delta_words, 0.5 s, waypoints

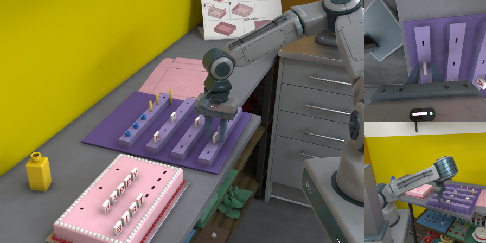R 96 754 1210, 0 100 0, -93 0 37, 30. Base. Camera 804, 0 50 86, 100 0 0

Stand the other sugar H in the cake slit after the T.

R right 0 close 29 B500500500
